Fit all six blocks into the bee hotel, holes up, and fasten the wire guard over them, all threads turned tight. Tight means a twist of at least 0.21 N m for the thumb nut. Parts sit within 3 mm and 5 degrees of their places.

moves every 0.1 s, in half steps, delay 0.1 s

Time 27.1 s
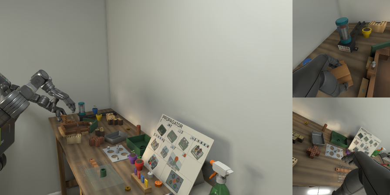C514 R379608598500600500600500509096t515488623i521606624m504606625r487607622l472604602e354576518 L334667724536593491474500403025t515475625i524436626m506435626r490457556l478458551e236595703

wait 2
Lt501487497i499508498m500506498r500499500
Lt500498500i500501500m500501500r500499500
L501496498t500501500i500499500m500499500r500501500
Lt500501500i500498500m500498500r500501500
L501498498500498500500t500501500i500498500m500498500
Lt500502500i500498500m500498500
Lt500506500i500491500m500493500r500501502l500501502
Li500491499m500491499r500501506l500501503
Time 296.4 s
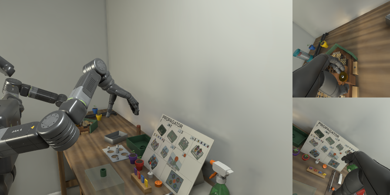C514 R473583505500600500593500537096t515488623i521606624m504606625r487607622l472604602e434572428 L374658676500600499463499407036t515479624i524428626m506427625r490460566l479461560e295583632

L503498499502376501500
L501498498500374500500
L499498497499374502500t500498500i500503500m500502500
L500500496499372502500t500495500i500506500m500505500
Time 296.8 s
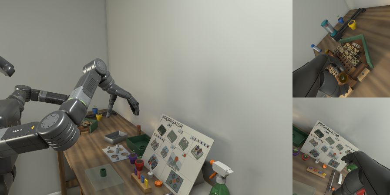C514 R474584505500600500593500537096t515488623i521606624m504606625r487607622l472604602e434572428 L374658676501600500543500410036t515479624i524428626m506427625r490460566l479461560e311597637

L500500496499380502500e598558507
L498500495499420502500t500496500i500506500m500505500
L498498495499472502500t500496500i500506500m500505500
L497498496499538502500t500496500i500506500m500505500
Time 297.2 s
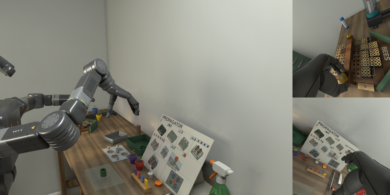C514 R474584506500600500593500537096t515488623i521606624m504606625r487607622l472604602e434572428 L375658676500600500589500455024t515474624i524435626m506433625r490460566l479461560e324604638

L496498498500586500500t499501500i500501500m500502500
L496498498500616500500t500494499i499504499m500503499r500500499l500500499
L497498496498624499500t500486496i499506497m500505497r500500497l500500498
L497498496498624499500t500480494i498509497m500507497l501500497
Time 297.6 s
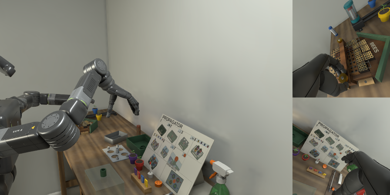C514 R474584505500600500593500537096t515488623i521606624m504606625r487607622l472604602e434572428 L375658676500600500552500415021t517473625i524438626m506437625r490460566l479461559e309596637

L497498496500624500500r500500497e407428471
L497496496500624500500t496482495i498511497m500507498r500500497l501499497
L499498497499620497500r500500497
L499498497499604497500t495484495i498513496r500500497l500500498
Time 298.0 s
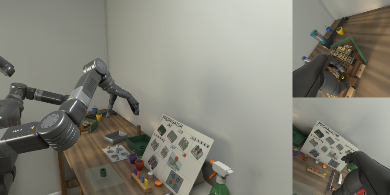C514 R473583505500600500593500537096t515488623i521606624m504606625r487607622l472604602e434572428 L374658676499600500474499403018t520470624i524436626m505439624r490460562l480461556e294583631

L501498498500486500500t493484495r500500497l500500498
L499498497501448503500
Lt491485495r499499498l500499498
hold
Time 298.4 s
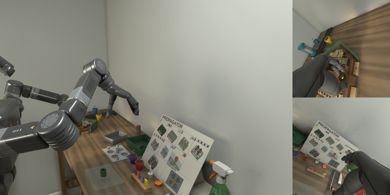C514 R474584505500600500593500537096t515488623i521606624m504606625r487607622l472604602e434572428 L375658676499600499469499405018t517470624i524438626m506436625r491460559l479460553e295584632

L496498500t496484495i499511496m500509496r500499498
L496498500500498500500t497487496i499508497m500507497r500499499l500499499
L496496500501486498500t499495499i499503499m500503499l500500499
L495496502501470498500t500501500i499499500m500499500r500501501l500500501
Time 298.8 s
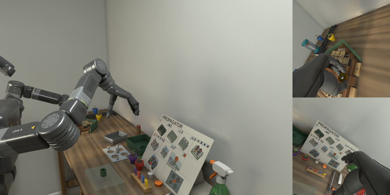C514 R474584505500600500593500537096t515488623i521606624m504606625r487607622l472604602e434572428 L375658676499600500470499405018t516471624i524438625m506436625r490459557l479459552e295584632

L495496502501462498500t500501500i499499500m500499500r500501501
L495496502500462500500t500501500i500498500m500498500
L496496500500474500500t499501500i500498500m500498500
Lt499504500i500495500m500495500r500500501l500501501
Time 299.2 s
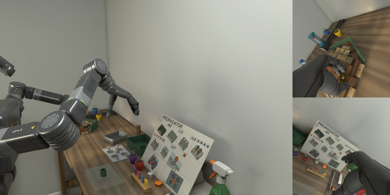C514 R474584505500600500593500537096t515488623i521606624m504606625r487607622l472604602e434572428 L374658676500600500490500400023t517473625i524435626m506435625r490460558l478459553e298586633

Lt499508499i500491499m500493500r500500502l500500502
Lt499507500i500493500r500499504l500500502
Lt499503500r500500504l500500502
Lt499499500
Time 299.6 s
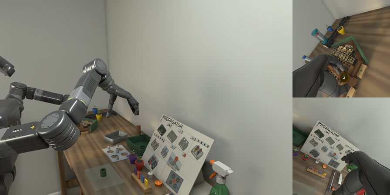C514 R474583506500600500593500538096t515488623i521606624m504606625r487607622l472604602e434572428 L374658676500600500496500400038t516480624i524427625m506428625r490459560l478460554e298587633

Li500501500r500500502l500500502
L503498499t500499500r500500502
Lr500500502
L501498498r500500502l500500502
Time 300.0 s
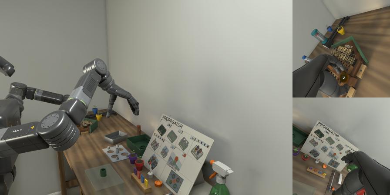C514 R474584505500600500593500537096t515488623i521606624m504606625r487607622l472604602e434572428 L374658676500600500496500400037t515479624i524427626m506427625r490460564l478460557e299587634

Lr500500502l501501503
hold
hold
L500498496
L502500496t500497500i500504500m500503500
